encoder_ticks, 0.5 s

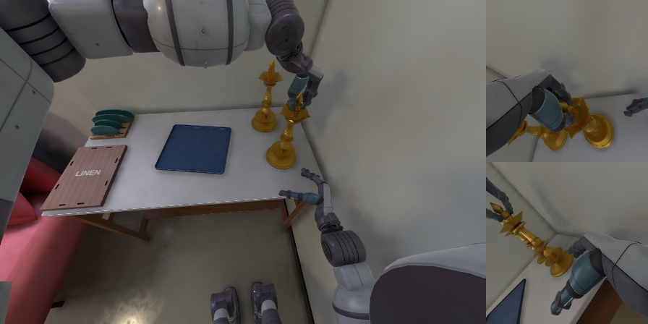R joints -22 8 8 140 4 -27 88, 438 -248 89, 74 57 -35, 58 -81 -8, 119, tips 21 -14 152, 30 130 154, 6 130 155. L joints 118 13 -95 99 82 -52 23, 627 -260 306, 1 2 -100, -39 92 1, 17, tips 23 -38 153, 34 -76 155, 9 -76 155. Torso joints 494. Camera 178 -11 649, 56 -8 -82, -13 -99 0
1796,2142,2140,3646,2099,1740,3054,119,21,-14,152,30,130,154,6,130,155,3396,2201,966,3173,2983,1461,2311,17,23,-38,153,34,-76,155,9,-76,155,494

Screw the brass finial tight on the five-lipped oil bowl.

1795,2142,2139,3646,2099,1742,3054,119,21,-14,152,30,130,154,6,130,155,3284,2176,1095,3053,3205,1345,1772,2,22,-53,148,32,-65,151,9,-64,150,495
